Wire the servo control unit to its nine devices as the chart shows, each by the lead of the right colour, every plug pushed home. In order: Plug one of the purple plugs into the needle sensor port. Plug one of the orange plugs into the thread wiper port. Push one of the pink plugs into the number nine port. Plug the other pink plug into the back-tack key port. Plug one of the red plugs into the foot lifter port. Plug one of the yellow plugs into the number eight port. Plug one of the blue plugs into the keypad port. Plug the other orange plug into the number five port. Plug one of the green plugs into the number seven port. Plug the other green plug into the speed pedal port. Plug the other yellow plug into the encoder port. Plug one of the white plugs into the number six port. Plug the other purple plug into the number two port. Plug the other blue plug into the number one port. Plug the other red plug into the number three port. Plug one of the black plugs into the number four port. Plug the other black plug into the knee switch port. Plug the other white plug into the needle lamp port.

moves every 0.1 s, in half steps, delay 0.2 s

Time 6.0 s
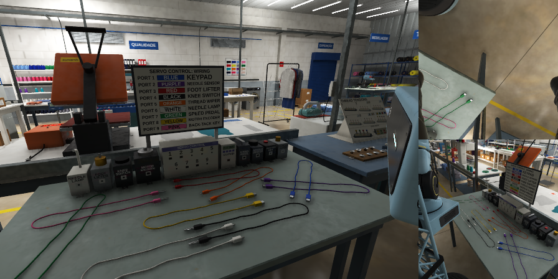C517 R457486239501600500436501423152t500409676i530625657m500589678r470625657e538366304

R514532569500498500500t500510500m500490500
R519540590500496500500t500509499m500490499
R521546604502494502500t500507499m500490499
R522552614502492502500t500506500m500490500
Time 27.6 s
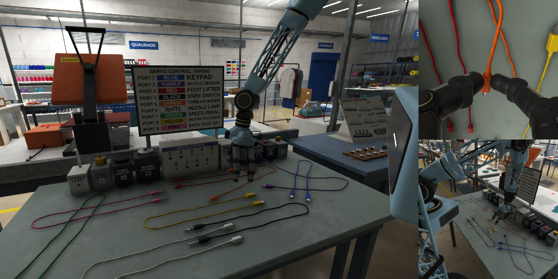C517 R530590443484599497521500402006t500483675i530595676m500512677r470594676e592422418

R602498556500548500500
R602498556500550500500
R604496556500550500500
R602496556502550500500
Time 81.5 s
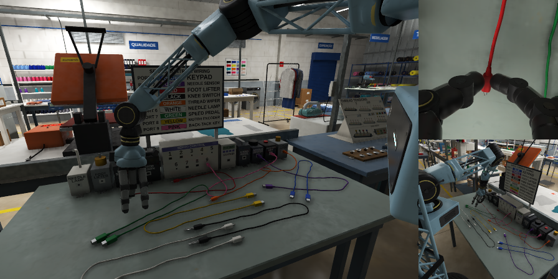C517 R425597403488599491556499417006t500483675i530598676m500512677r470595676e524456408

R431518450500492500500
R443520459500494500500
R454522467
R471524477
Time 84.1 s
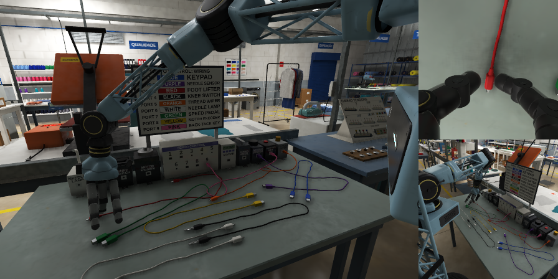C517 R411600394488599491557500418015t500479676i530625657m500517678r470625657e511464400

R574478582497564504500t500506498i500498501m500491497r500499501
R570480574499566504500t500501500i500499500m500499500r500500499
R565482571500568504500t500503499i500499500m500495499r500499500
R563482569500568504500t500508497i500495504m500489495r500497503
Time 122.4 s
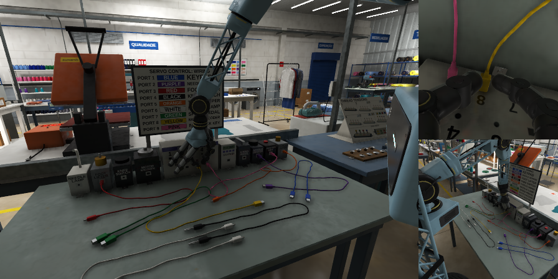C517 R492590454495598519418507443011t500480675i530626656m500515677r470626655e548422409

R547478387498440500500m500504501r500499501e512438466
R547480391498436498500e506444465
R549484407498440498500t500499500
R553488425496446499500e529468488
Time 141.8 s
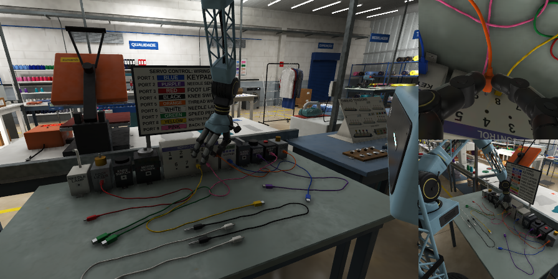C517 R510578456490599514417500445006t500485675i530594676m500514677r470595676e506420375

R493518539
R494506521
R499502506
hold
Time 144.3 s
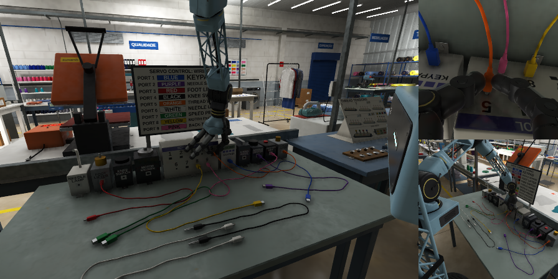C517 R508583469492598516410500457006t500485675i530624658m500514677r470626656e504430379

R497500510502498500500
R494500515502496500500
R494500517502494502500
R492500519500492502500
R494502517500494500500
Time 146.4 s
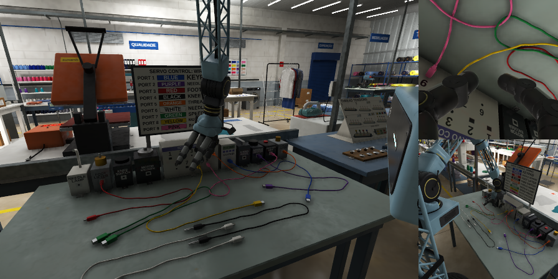C517 R493576431484598509455501411023t500476676i530624657m500522678r470625657e508408365

R405512415500438500500e476506471
R403512415500436498500e472510467
R403510413500436498500e467516460
R403512413500438500500
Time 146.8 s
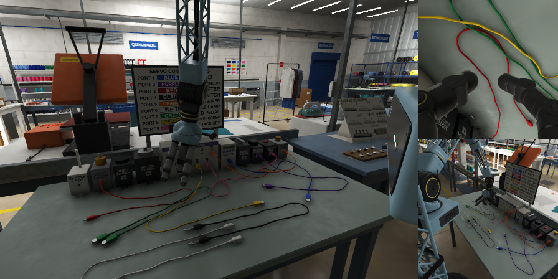C517 R475578415483599503493502400023t500475676i530624657m500522678r470625657e504408359

R405512415500442500500
R405510415500444500500
R403512413500446500500
R403512415500450500500
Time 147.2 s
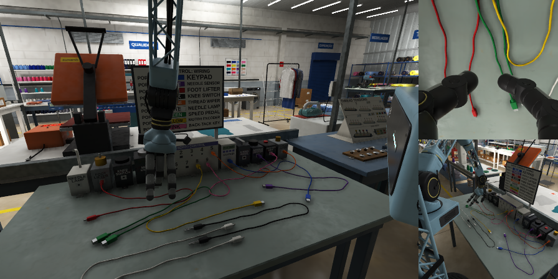C517 R455580398485599496538502407024t500475676i530624657m500522678r470625657e496412350

R412520420500456500500e463538458
R423526429500464500500e468538466
R441538445500474500500e471542477
R457542459500482500500
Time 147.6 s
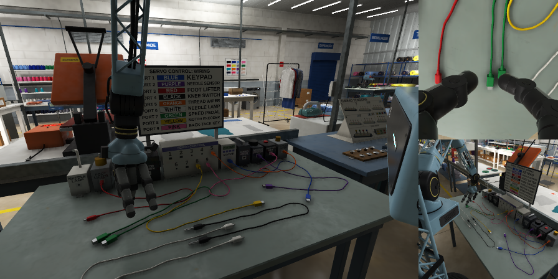C517 R435583380488599490569501427024t500475676i530624657m500522678r470625657e488419339

R473542473
R486534484500498502500
R495520493
hold
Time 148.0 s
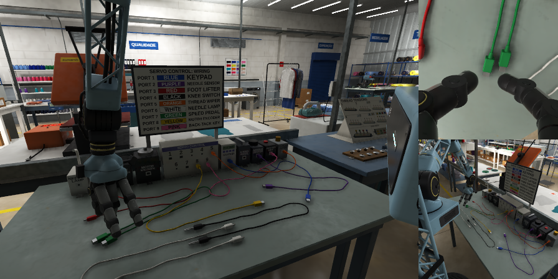C517 R426592370491599489578500438024t500475676i530624657m500522678r470625657e482428334

hold
hold
hold
R503506508
R506512517498502500500
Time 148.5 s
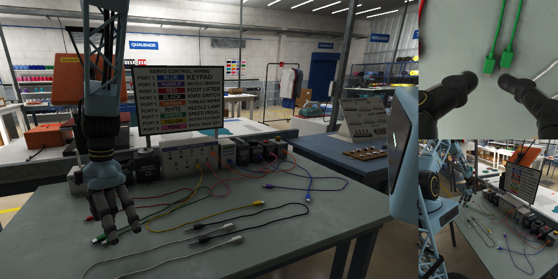C517 R425594369490599489578501438024t500475676i530624657m500522678r470625657e481430335

R509518523
R509518523498502500500
R508520519
R506524515500502498500
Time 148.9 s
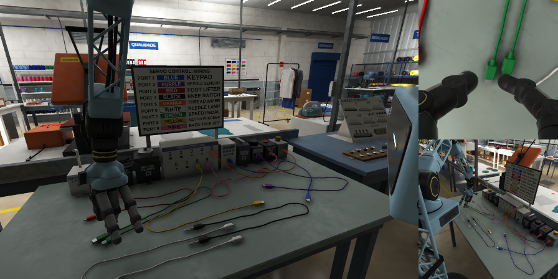C517 R426597373490599488578501437024t500475676i530624657m500522678r470625657e481432339

R505528509
R502528502
R507522493
R512512486
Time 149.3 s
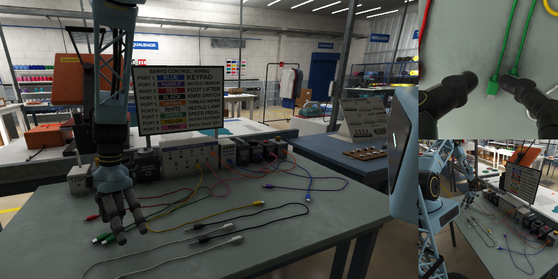C517 R427602375491599488577499436024t500475676i530624657m500522678r470625657e480436340

R510504481
R503502477m500502501
R491502477
R481502480
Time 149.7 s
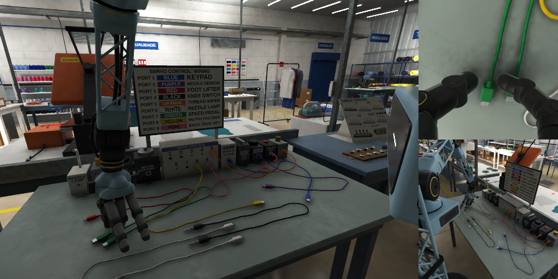C517 R429605373490599488577500436023t500475676i530624657m500521678r470625657e480437340

R480504486m500502500
R487508492m500501500
R494506497
hold
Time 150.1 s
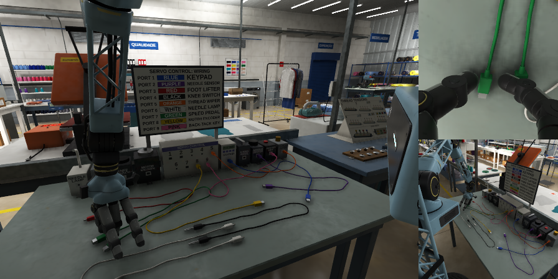C517 R426605369491599488577500436024t500475676i530624657m500522678r470625657e479438337

hold
hold
Rt500503500m500497500
Rt500504500m500495500
hold
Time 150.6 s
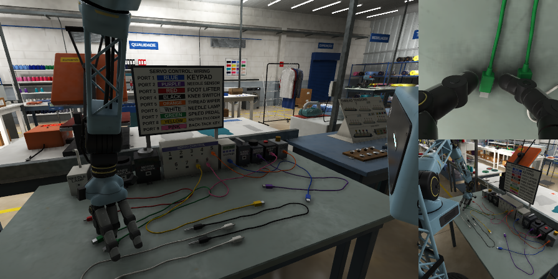C517 R425606369490599488577500436024t500476676i530624657m500523678r470625657e478439336

Rt500504500m500495500
Rt500504500m500495500
Rt500504500m500495500
Rt500504499m500493498r500499501
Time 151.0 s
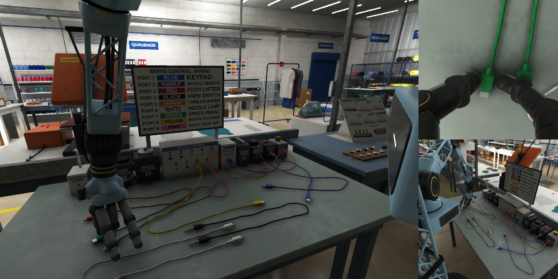C517 R425606369490599488577500436015t500479676i530624657m500517678r470625657e478439336

Rt500514494i500495505m500478489r500496503
Rt500524489i500493506m500465480r500493506
Rt500527486i500493506m500462477r500493506
Rt500527486i500490508m500462478r500492506
Ri500493505r500492506
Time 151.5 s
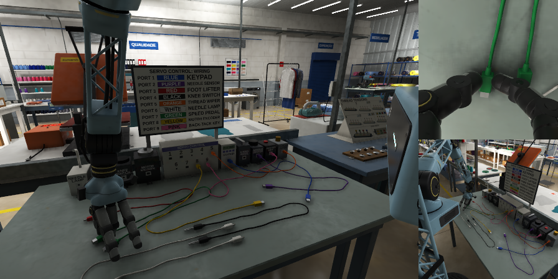C517 R425606369490599488577500436009t500481675i530619662m500513677r470620661e478439336

Rt500526487r500492506
Ri500498502r500492505
Rr500492505
hold
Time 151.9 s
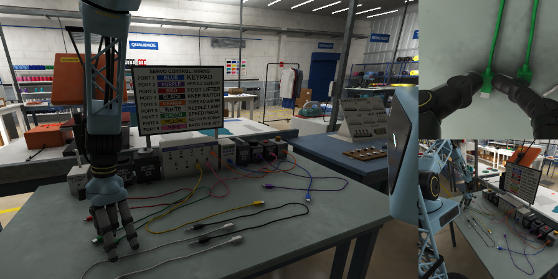C517 R425606369490599488577500436009t500482675i530608670m500514677r470612667e478439336

Ri500499501r500493504
R502492500i500496502e505492509
R502478500e509480505
R505458507500504502500i500498501r500497501e512464499
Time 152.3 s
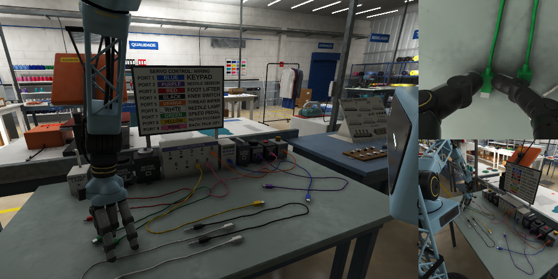C517 R425606369490599488577500436009t500482675i530608670m500514677r470604672e478439336

R512440517500510502500i500497502r500497501e517450494
R526434533500522500500i500496502r500497501e524444501
R541434553498536498500i500497501r500496501
R555448570498548498500
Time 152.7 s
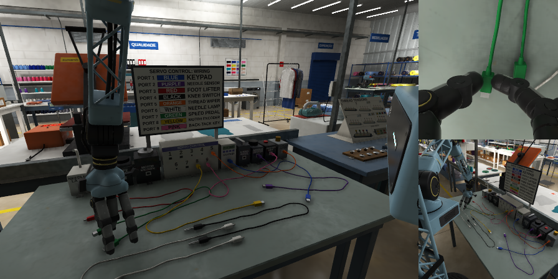C517 R427597371489599489574501433009t500482675i530603673m500514677r470598675e483429337

R562468577498554500500i500498501r500498501
R562486579500558500500i500496502
R560496577500558498500
R557500572500556498500e514494531
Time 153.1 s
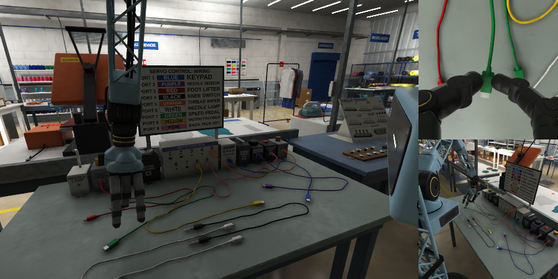C517 R438587385485599492546500411009t500482675i530600674m500514677r470595676e488421342

R555502570500556500500e514496533
R553500570500558500500i500498501
R552502566500556500500
R550502566502556500500
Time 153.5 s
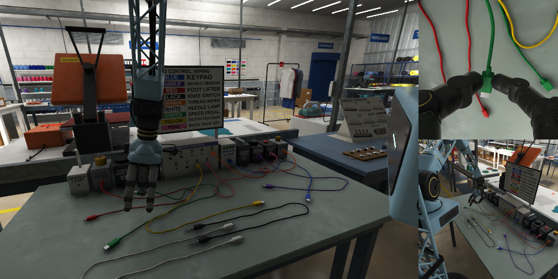C517 R448587399484599498511500401009t500482675i530597676m500514677r470594676e490420347

R555502570502558500500
R555502570500558500500
R555502570500556500500
R553504574500556500500e498518520
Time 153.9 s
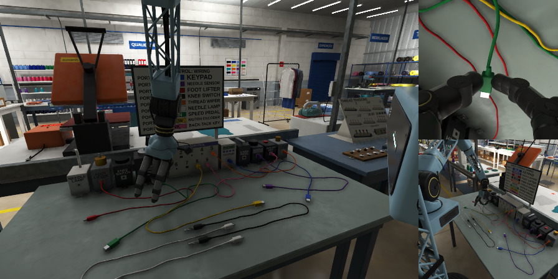C517 R459588413484599505469500405009t500482675i530595676m500514677r470594676e491421350

R556504576500556500500e499522522
R556512582502556500500e493538525
R553520590502554500500e489550528
R541528590502548500500e490560533
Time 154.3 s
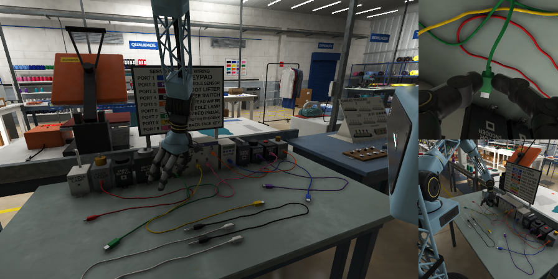C517 R471588428487599510434499425009t500482675i530595676m500514677r470594676e491425355

R526536581500536500500
R512534565500522500500
R500522550
R496512531
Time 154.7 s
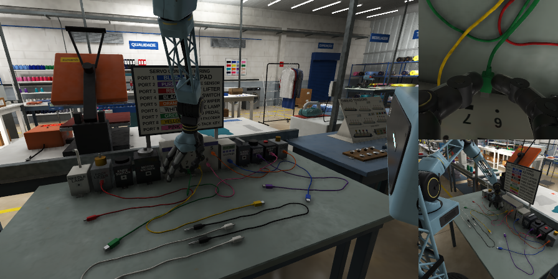C517 R480595448492599514411499454009t500482675i530595676m500514677r470594676e488440363

R498504514
R500500504502500500500
hold
hold
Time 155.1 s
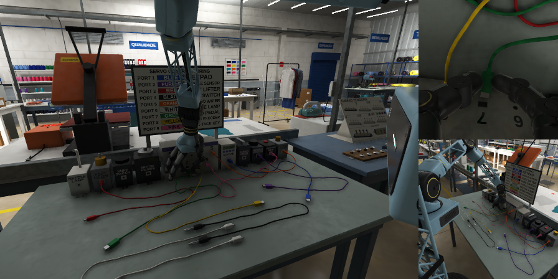C517 R480597454492599514410500456009t500482675i530595676m500514677r470594676e488444365

hold
hold
hold
Rt500527487i500505497m500463479r500505498
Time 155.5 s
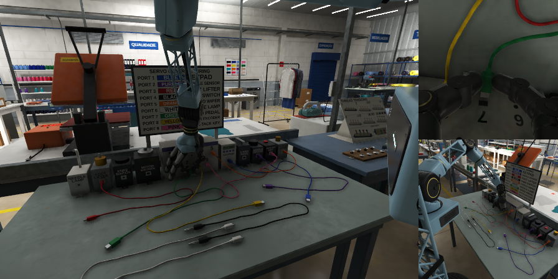C517 R480597454493599515410500456009t500482675i530595676m500514677r470594676e488444364

Ri500516491r500516491
Ri500516491r500516491
Ri500516490r500516490
Ri500515489r500515489
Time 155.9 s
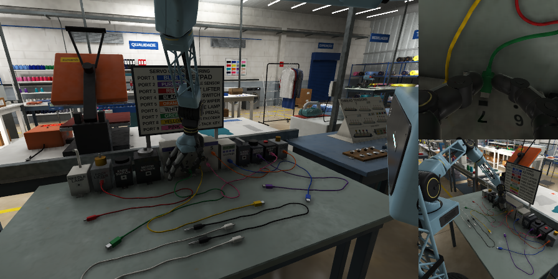C517 R480597454493599515410500456009t500482675i530601674m500514677r470600674e488444364

Ri500514489r500514489
Ri500510491r500511491
hold
Ri500502497
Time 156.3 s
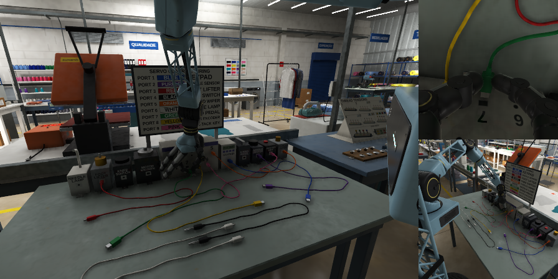C517 R480597454493599515410500456009t500482675i530621660m500514677r470619661e488443364

hold
hold
R498500502
R497498508502498498500
R496496513503498496500
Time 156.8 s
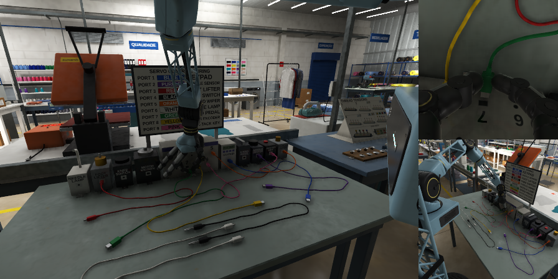C517 R480597454493599515410500456009t500482675i530622660m500514677r470625656e488444364

R494496515
R494498513
R496500515
R497500510
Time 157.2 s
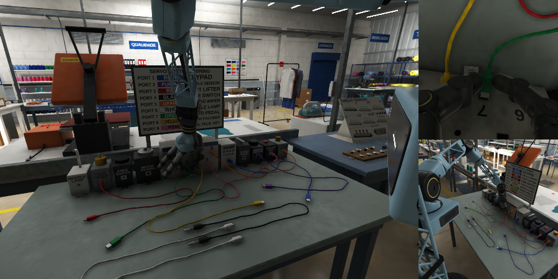C517 R479596457494599516411502455009t500482675i530622660m500514677r470625656e487445363

hold
R497500506
hold
hold
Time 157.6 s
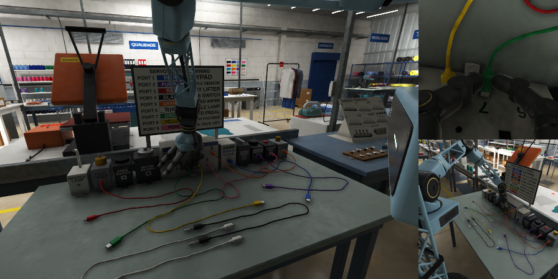C517 R478596458495599516411502455009t500482675i530622660m500514677r470625656e487447364

hold
R497500508500496500500
R494500513500494502500
R492500519502492502500
R493500521502492502500
